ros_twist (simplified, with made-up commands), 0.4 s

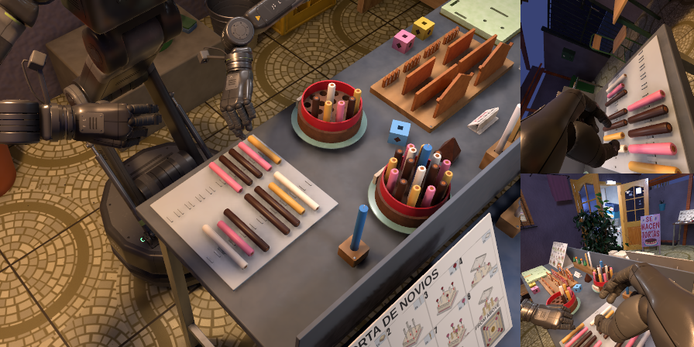R 411 -248 1156, -15 78 -61, 88 39 28, 24, tips 15 27 124, 23 66 126, 7 66 125, -10 40 66, -21 39 60. L 401 4 910, 50 2 -86, -40 89 -21, 11, tips 15 -29 124, 15 -66 126, 6 -43 74, -10 -40 66, -21 -39 60. Base. Camera 1104 -602 1932, -45 42 -79, 68 73 0

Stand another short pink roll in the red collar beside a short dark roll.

right_twist: {linear: {x: 0.000, y: 0.000, z: 0.000}, angular: {x: 0.00, y: 0.00, z: 0.00}}
right_gripper: {position: 0.024}
right_thumb: {thumb_x: 0.000, thumb_y: 0.000, thumb_z: 0.000}
right_index: {index_x: 0.000, index_y: 0.000, index_z: 0.000}
right_middle: {middle_x: 0.000, middle_y: 0.000, middle_z: 0.000}
right_ring: {ring_x: 0.000, ring_y: 0.000, ring_z: 0.000}
right_little: {little_x: 0.000, little_y: 0.000, little_z: 0.000}
left_twist: {linear: {x: -0.052, y: -0.142, z: -0.098}, angular: {x: 0.57, y: -0.53, z: -0.51}}
left_gripper: {position: 0.011}
left_thumb: {thumb_x: 0.000, thumb_y: 0.000, thumb_z: 0.000}
left_index: {index_x: 0.000, index_y: 0.000, index_z: 0.000}
left_middle: {middle_x: 0.000, middle_y: 0.000, middle_z: 0.000}
left_ring: {ring_x: 0.000, ring_y: 0.000, ring_z: 0.000}
left_little: {little_x: 0.000, little_y: 0.000, little_z: 0.000}
cmd_vel: {linear: {x: 0.000, y: 0.000}, angular: {z: 0.000}}
